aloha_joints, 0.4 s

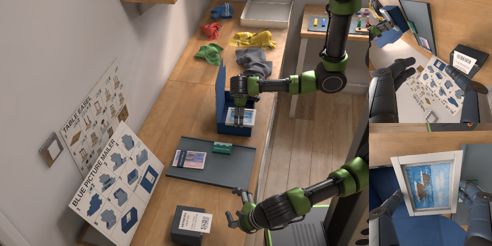R joints 7 -11 97 -39 -90 -84, 370 -326 111, 0 2 -100, 21 98 2, 105, tips 0 -62 146, 12 60 147, -12 60 147. L joints 23 -17 108 25 -64 -122, 441 202 204, 37 -77 -53, 44 64 -63, 59, tips 0 38 146, 12 -38 147, -12 -38 146. Torso joints 808. Base. Camera 489 844 1221, 9 -71 -70, -99 -3 -10
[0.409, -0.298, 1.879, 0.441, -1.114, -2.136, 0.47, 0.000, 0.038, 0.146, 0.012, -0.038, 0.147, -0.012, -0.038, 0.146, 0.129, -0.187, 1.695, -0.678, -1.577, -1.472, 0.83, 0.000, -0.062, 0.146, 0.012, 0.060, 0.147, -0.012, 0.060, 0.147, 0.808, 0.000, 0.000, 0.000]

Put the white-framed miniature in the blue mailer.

[0.409, -0.298, 1.879, 0.441, -1.113, -2.136, 0.47, 0.000, 0.039, 0.146, 0.012, -0.038, 0.146, -0.012, -0.038, 0.146, 0.399, -0.096, 1.586, -0.694, -1.384, -1.670, 0.71, 0.000, -0.044, 0.147, 0.012, 0.047, 0.148, -0.012, 0.044, 0.148, 0.808, 0.000, 0.000, 0.000]
